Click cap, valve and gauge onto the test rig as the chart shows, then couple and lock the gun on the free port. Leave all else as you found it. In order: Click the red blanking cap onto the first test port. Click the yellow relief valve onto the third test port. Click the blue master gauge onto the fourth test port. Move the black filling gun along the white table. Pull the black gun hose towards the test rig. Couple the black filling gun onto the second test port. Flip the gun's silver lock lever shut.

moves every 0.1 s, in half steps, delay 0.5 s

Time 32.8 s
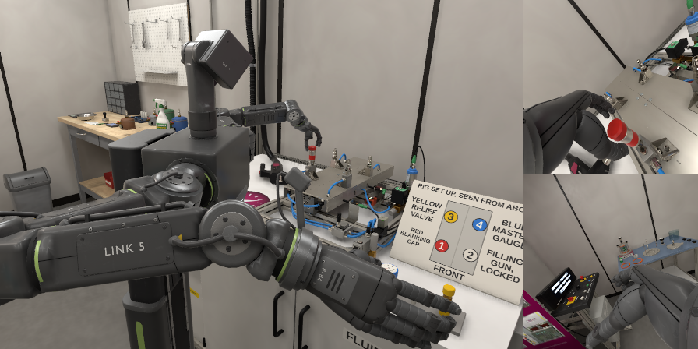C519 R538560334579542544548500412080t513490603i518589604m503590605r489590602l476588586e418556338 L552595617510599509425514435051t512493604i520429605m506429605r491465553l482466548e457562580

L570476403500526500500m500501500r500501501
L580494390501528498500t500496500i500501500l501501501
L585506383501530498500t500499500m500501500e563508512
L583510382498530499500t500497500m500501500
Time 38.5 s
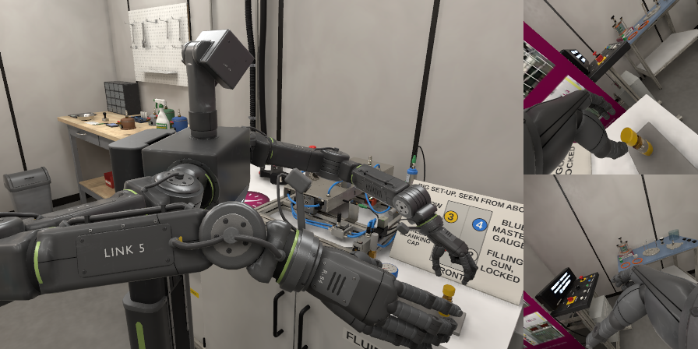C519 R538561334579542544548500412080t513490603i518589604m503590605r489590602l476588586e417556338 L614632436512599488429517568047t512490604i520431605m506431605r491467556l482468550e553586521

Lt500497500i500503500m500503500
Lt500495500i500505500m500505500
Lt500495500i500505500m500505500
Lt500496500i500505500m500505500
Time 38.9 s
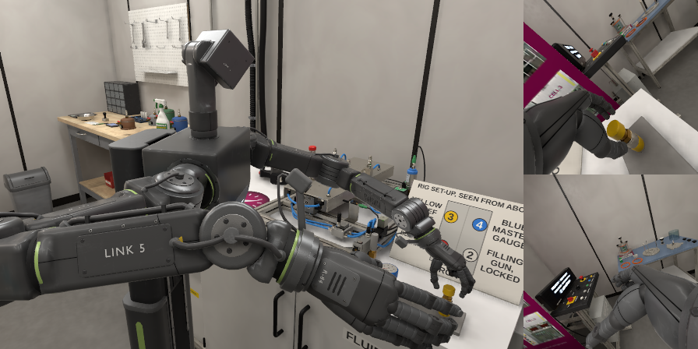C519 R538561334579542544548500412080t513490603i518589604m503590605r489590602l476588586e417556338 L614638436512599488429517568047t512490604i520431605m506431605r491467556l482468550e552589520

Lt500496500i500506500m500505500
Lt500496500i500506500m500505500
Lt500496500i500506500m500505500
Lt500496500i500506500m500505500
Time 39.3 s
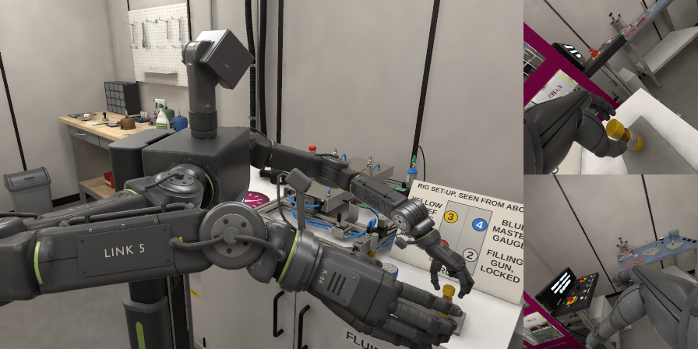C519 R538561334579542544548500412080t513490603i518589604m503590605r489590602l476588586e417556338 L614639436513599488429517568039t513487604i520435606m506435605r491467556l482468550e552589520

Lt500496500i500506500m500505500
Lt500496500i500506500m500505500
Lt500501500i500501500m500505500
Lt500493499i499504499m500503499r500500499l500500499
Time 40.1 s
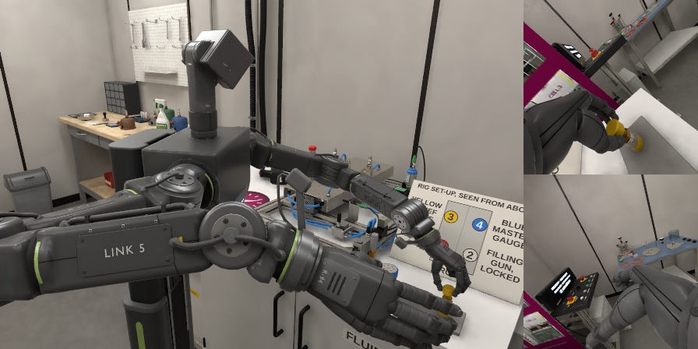C519 R538561334579542544548500412080t513490603i518589604m503590605r489590602l476588586e417556338 L614638436513598488429517568023t513481605i521447606m506445606r491467556l482468550e552589520

Lr500500498
Lr500500498l500500498
hold
Lr500500498l500500498
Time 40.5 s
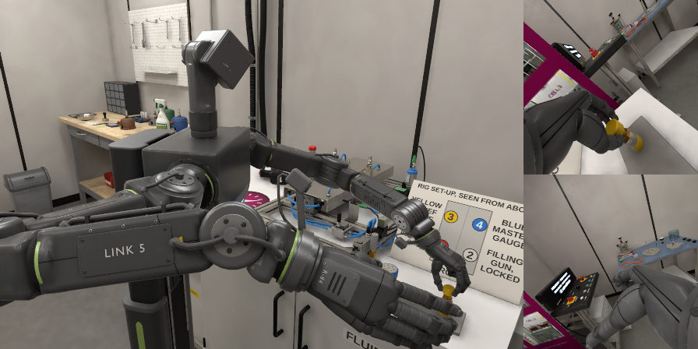C519 R538561334579542544548500412080t513490603i518589604m503590605r489590602l476588586e417556338 L614639436512599488429517568020t513479604i520447606m505446605r491467553l482467548e552589520

hold
L498486503r500499498l500499498
L498460503
L501426508500498500500e509462512
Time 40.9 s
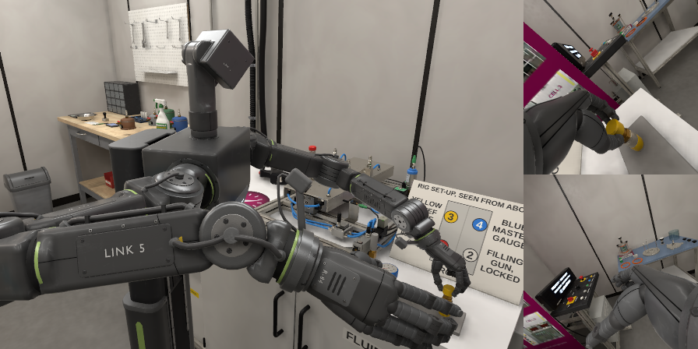C519 R538561334579542544548500412080t513490603i518589604m503590605r489590602l476588586e417556338 L614639436513599488429517568020t513479604i521447606m505446605r492467551l482467545e552589520

L507396520500496500500r500499499l500499499e510446520
L514376535500492500500e510436527
L522368551500490500500
L526368562500488500500
L529372572500486500500r500499499
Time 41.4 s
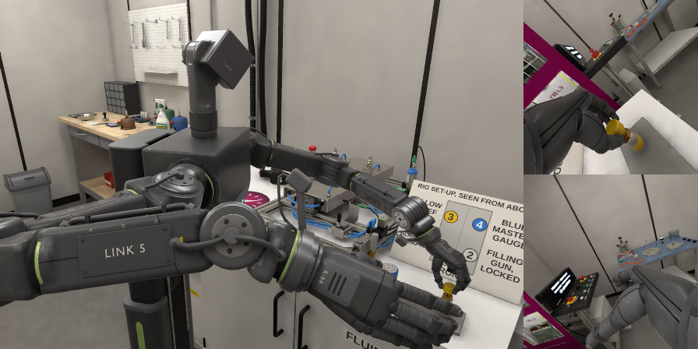C519 R538561334579542544548500412080t513490603i518589604m503590605r489590602l476588586e417556338 L614634436513599488429517568020t513479604i521448606m505446605r492466549l482466544e552587521

L531376578500484500500
L532380584500482500500
L533384590500480500500
L534388595500478500500e491446528
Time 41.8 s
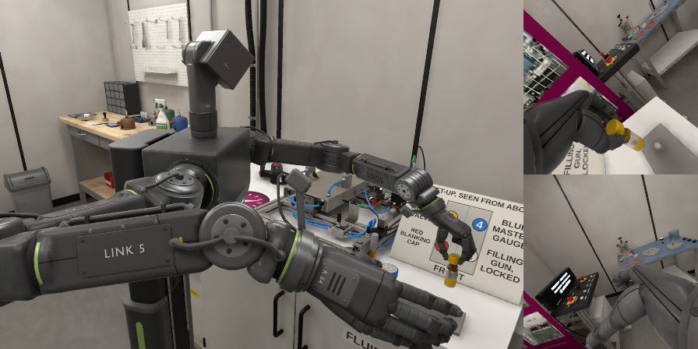C519 R538561334579542544548500412080t513490603i518589604m503590605r489590602l476588586e417556339 L617614443513598489425517564020t513479604i521448606m505446605r492465548l482465543e553577527

Re504502498 L535394601500478500500e490448530
L534398605500478500500e487450528
L532406611500476500500e485460526
L530412617500474500500e486460525
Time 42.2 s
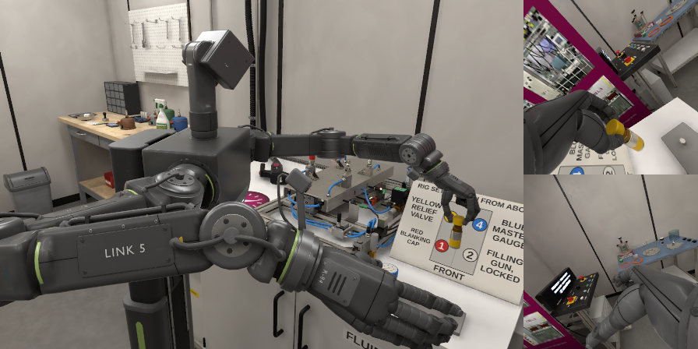C519 R538561334579542544548500412080t513490603i518589604m503590605r489590602l476588586e417556339 L623594456514598490419517556020t513479604i521448606m505446605r492464547l482465543e552569532

L528422623500472500500
L525428626500472500500
L523438632500470500500
L520448637501468498500
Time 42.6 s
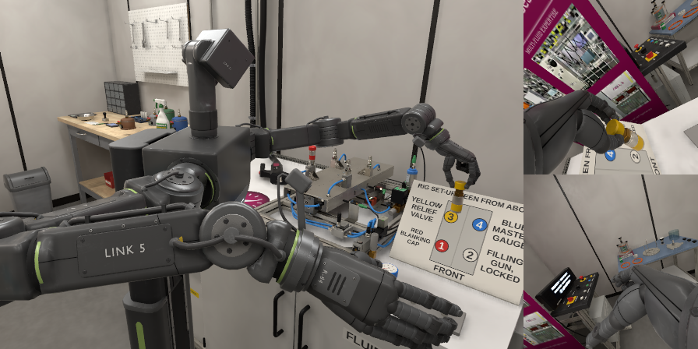C519 R538561334579542544548500412080t513490603i518589604m503590605r489590602l476588586e417556338 L629577473515598492413517546020t513479604i521448606m505446605r492464547l482465543e550560538

L517458640501468498500
L515464644501468498500
L509470644502466501500e482478524
L504474645502466501500
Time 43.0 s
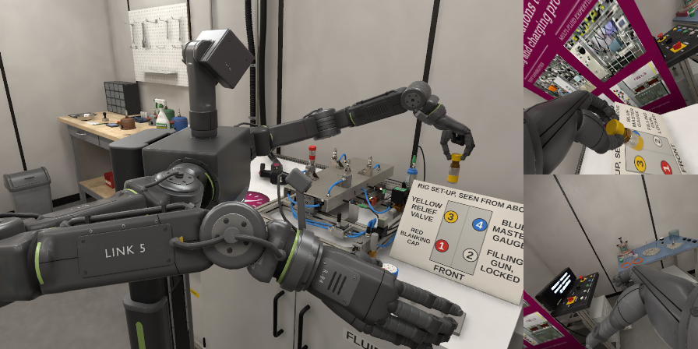C519 R538561334579542544548500412080t513490603i518589604m503590605r489590602l476588586e417556338 L634565494516598494407517531020t513479604i521448606m505446605r492464547l482465543e548555542

L498478646501466498500
L493482647501466498500
L488488646501464498500
L481490646502464501500
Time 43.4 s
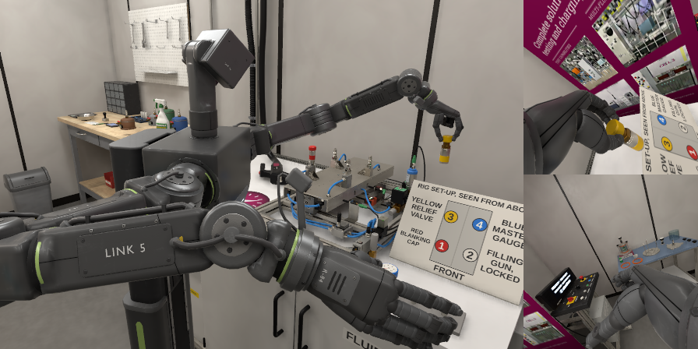C519 R538561334579542544548500412080t513490603i518589604m503590605r489590602l476588586e417556338 L637559517517598497402517514020t513479604i521448606m505446605r492464547l482465543e544553547

L477494645500464500500
L469496644501464498500
L463498642501466498500
L459500642503466500500e473494530
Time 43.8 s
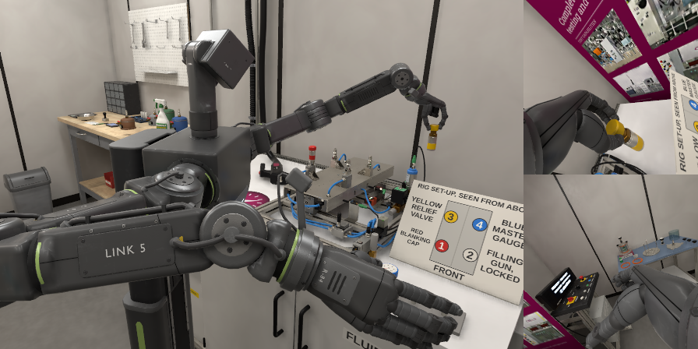C519 R538560334579542544548500412080t513490603i518589604m503590605r489590602l476588586e418556338 L637556541517598500402517494020t513479604i521448606m505446605r492464547l482465543e541551552

L453500640502466501500
L448502636502466501500
L444504635500466500500
L439506632501466498500
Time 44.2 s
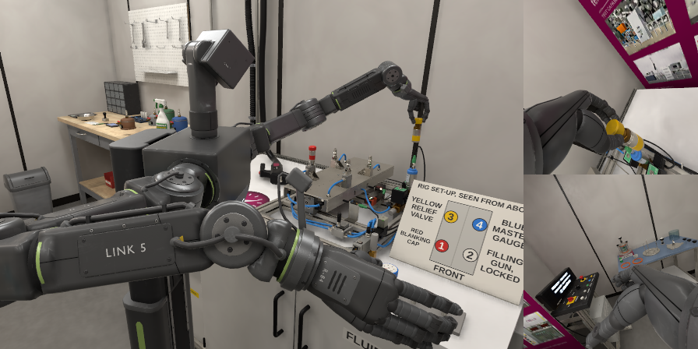C519 R538561334579542544548500412080t513490603i518589604m503590605r489590602l476588586e418556338 L633556565517598504405517474020t513479604i521448606m505446605r492464547l482465543e536551557

L436508632501466498500
L432512631503466500500
L428516626502468501500
L423522623502468501500
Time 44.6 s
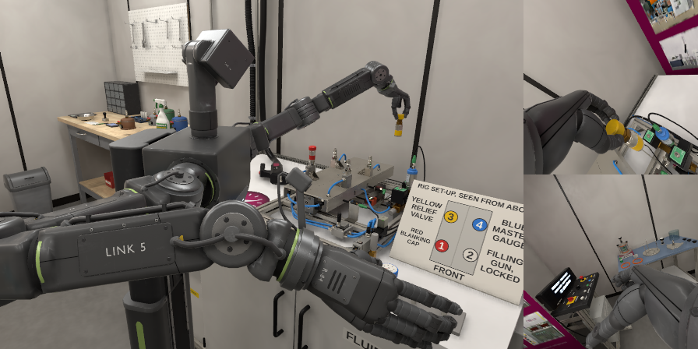C519 R538560334579542544548500412080t513490603i518589604m503590605r489590602l476588586e418556338 L625556588515599507411517457020t513479604i521448606m505446605r492464547l482465543e532550562

L420526617500468500500
L418530616500468500500
L415534614500470500500
L415540611502470501500
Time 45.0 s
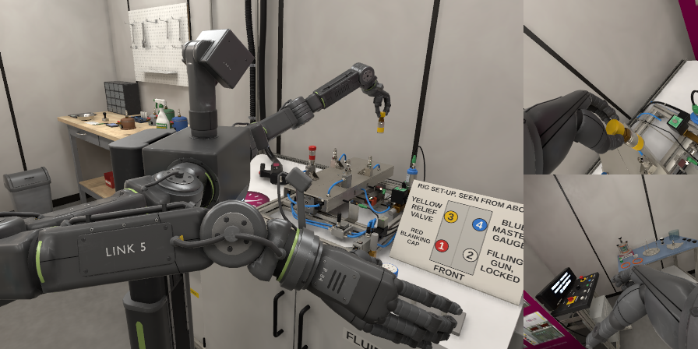C519 R538560334579542544548500412080t513490603i518589604m503590605r489590602l476588586e418556338 L614559611514598510421517441020t513479604i521448606m505446605r492464547l482465543e527551566

L413544607503472500500
L414550598503474500500
L423550583503478500500
L442548561502484501500
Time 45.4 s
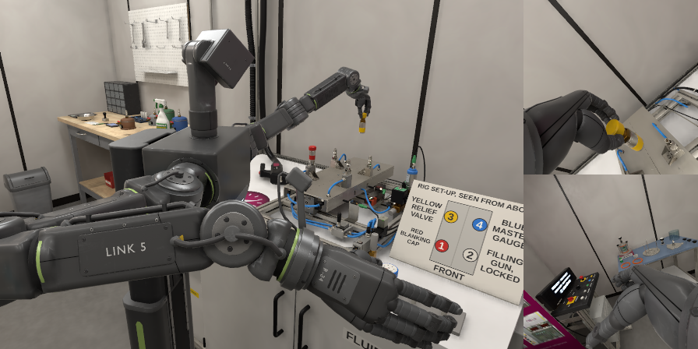C519 R538560334579542544548500412080t513490603i518589604m503590605r489590602l476588586e418556338 L601564630512599512433517428020t513479604i521448606m505446605r492464547l482465543e523552569

L464534535500490500500
L481520516500494500500i497511496
hold
L496498499
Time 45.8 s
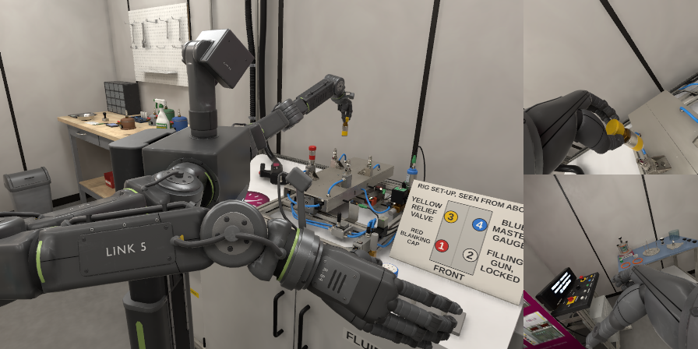C519 R538560334579542544548500412080t513490603i518589604m503590605r489590602l476588586e418556338 L588572647510599514445517418020t513479604i521448606m505446605r492464547l482465543e519555573

hold
hold
L498512496499500502500
L498526493
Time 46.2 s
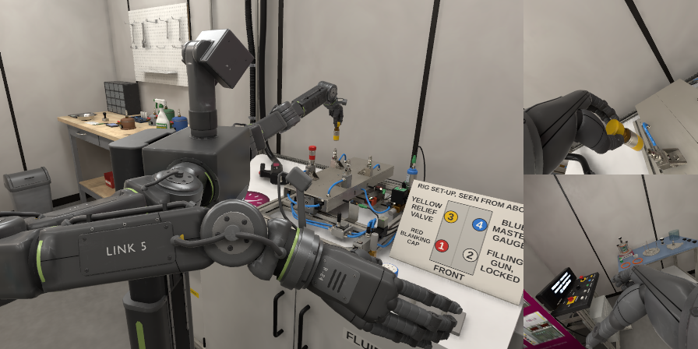C519 R538560334579543544548500412080t513490603i518589604m503590605r489590602l476588586e418556338 L584577652509599514448517416020t513479604i520448606m505446605r492464547l482465543e517557574

L498538493498500503500
L498540493
L496538495
L495536496
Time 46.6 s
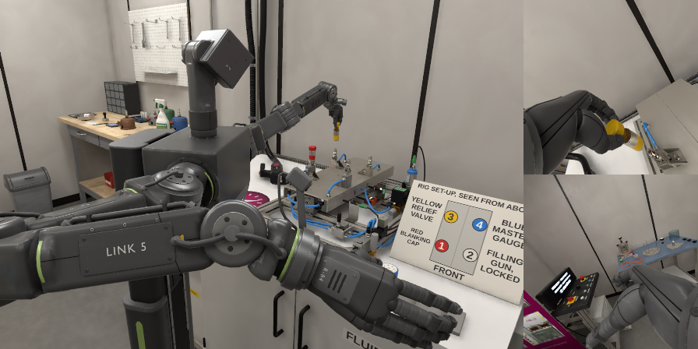C519 R538560334579543544548500412080t513490603i518589604m503590605r489590602l476588586e418556338 L584578652509599514449517416020t513480604i519448606m505446605r492464547l482465543e517557574

L495532496
L497528498
L496518499
L497508498
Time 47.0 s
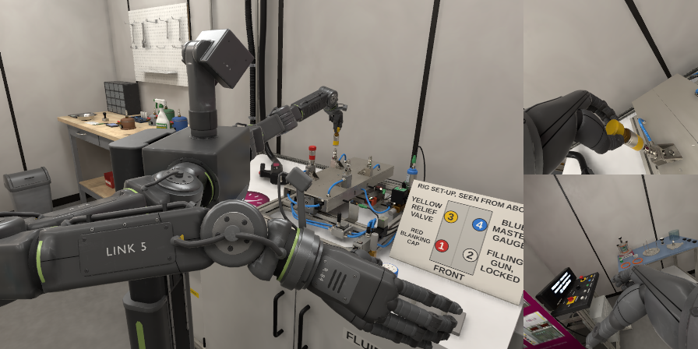C519 R538560334579543544548500412080t513490603i518589604m503590605r489590602l476588586e418556338 L584585651507599514448516416020t513480604i519448606m505446605r492464547l482465543e515560575

hold
hold
hold
hold
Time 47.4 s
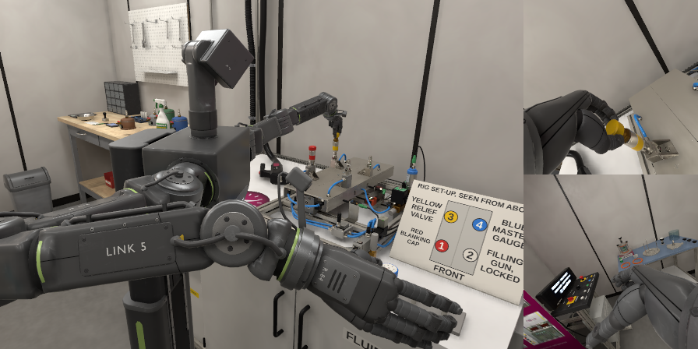C519 R538560334579543544548500412080t513490603i518589604m503590605r489590602l476588586e418556338 L584590651507599514448515416020t513480604i519448606m505446605r492464547l482465543e513563576

hold
L496494495
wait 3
L497504498
L497510498t503471489i498515494m499513494
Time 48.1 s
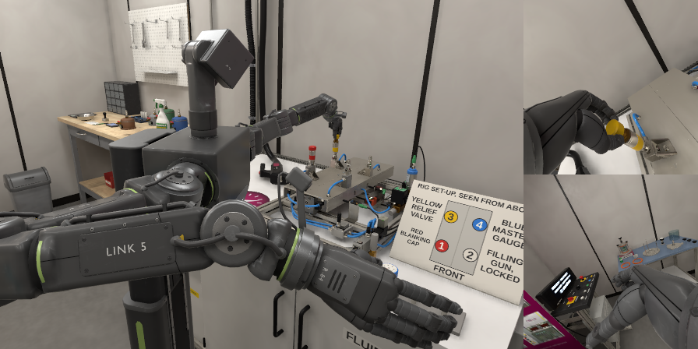C519 R538560334579543544548500412080t513490603i518589604m503590605r489590602l476588586e418556338 L584591651507599513448515416020t513480604i519448606m505446605r492464547l482465543e512563577

L497516498t504461481i497521490m499518490
L497516500t505461481
L499520502t505460480i496522490m500519490
L500524503
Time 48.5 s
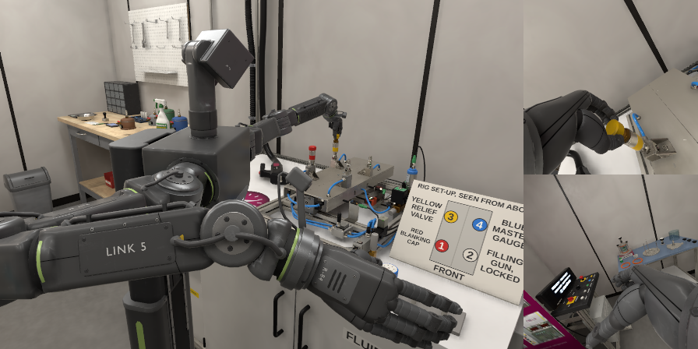C519 R538560334579543544548500412080t513490603i518589604m503590605r489590602l476588586e418556338 L584591651507599513448515416020t513480604i519448606m505446605r492464547l482465543e512563577

L502524504i495520491m501520490
L499524504
L499530504
L500534507t505463481i499522490m502521489
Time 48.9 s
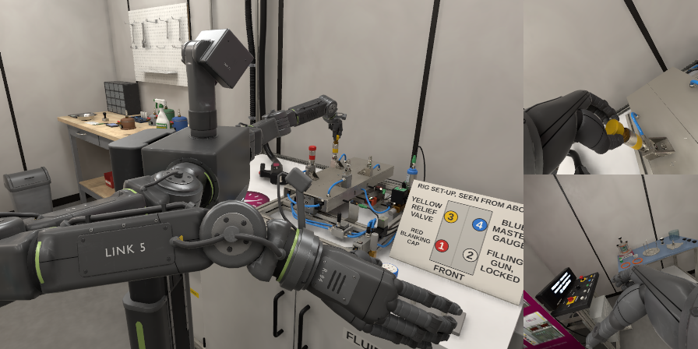C519 R538561334579542544548500412080t513490603i518589604m503590605r489590602l476588586e418556338 L583593650508599514448516416017t512478604i522450605m504447605r492464547l482465543e511564577

L500540510t506462481m501520490
L500544513
L502536511
L501524508
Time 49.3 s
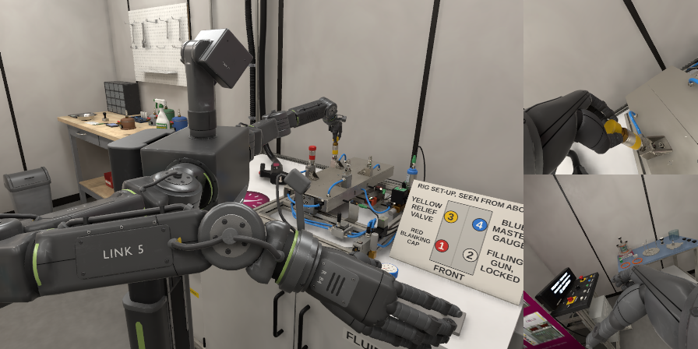C519 R538561333579542544548500412080t513490603i518589604m503590605r489590602l476588586e418556338 L584595650508599514448516416017t512477604i517448605m502446605r492464547l482465543e511564577

L500512507
L498498503
L496488502
L494480501i495520491
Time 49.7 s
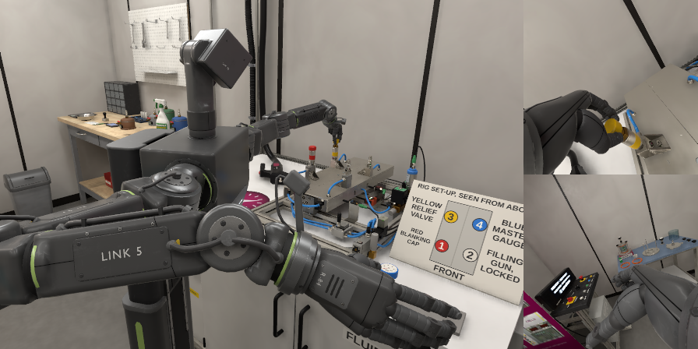C519 R537561333579542544548500412080t513490603i518589604m503590605r489590602l476588586e418556338 L584598650508599514448516416017t513477604i522449605m510444605r492464547l482465543e511565577

L493480500
hold
L492482497t507461479m495520490
hold
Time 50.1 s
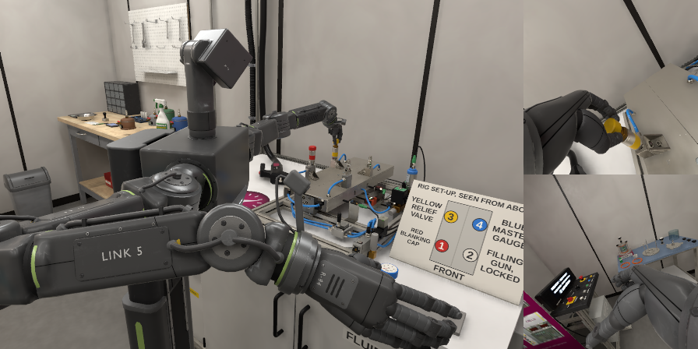C519 R538561334579542544548500412080t513490603i518589604m503590605r489590602l476588586e418556338 L584597650508599513448515416017t512477604i522449605m510444606r492464547l482465543e511565578

hold
hold
Lt501478493i500511496m497510496
Lt498501500i500499500m500501500
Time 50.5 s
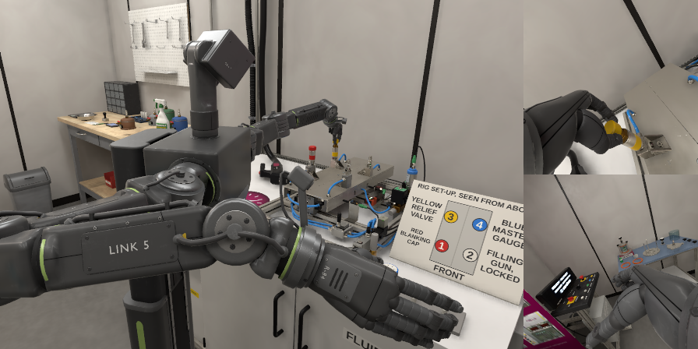C519 R539560335579543544548500412080t513490603i518589604m503590605r489590602l476588586e418556338 L584597651507599513448515416018t511478604i517449605m509445606r492464547l482465543e510564578

L490486497t498502500m501499500
Lt498502500i499498500m501499499
Lt499502500i499499500m500499499
Lt499503500i499499499m500499499
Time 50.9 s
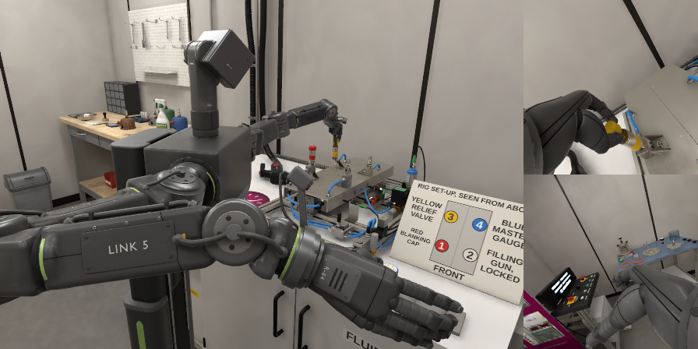C519 R539560335579543544548500412080t513490603i518589604m503590605r489590602l476588586e417556338 L584597651507599513448515416017t513477604i517449605m508445606r492464547l482465543e510564578

Lt500507500i500492499m499495499r500500501l500500502
Lt501510500i501485499m499490499r500502505l500501503
Lm498492499l501502505
Li502492500r500501503
